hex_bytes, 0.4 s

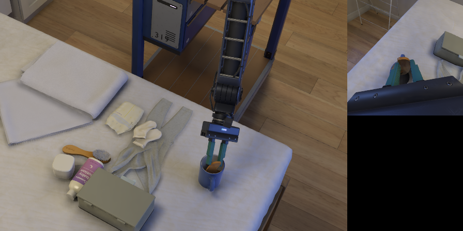R 232 1425 983, -14 66 -74, -95 -31 -10, 27. Camera 1548, 6 77 63, 100 -7 0

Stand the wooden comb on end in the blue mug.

8038018038008008009C5
